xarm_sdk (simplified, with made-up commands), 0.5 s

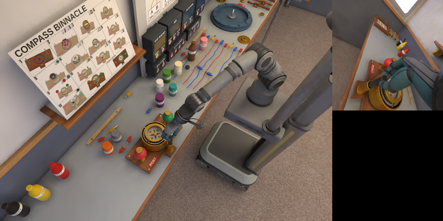R 314 520 168, 1 2 -100, 49 87 2, 12, tips 13 25 104, 20 49 105, 6 50 105. Base. Camera 104 894 1069, 29 -45 -85, -83 -55 1
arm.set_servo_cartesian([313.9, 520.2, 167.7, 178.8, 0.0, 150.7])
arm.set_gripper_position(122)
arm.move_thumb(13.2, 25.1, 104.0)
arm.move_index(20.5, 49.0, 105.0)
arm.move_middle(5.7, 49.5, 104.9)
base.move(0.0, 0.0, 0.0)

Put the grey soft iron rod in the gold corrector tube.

arm.set_servo_cartesian([313.7, 520.0, 159.9, 178.9, 0.0, 150.7])
arm.set_gripper_position(0)
arm.move_thumb(15.5, 43.2, 97.9)
arm.move_index(18.7, 41.1, 102.0)
arm.move_middle(5.0, 40.3, 101.2)
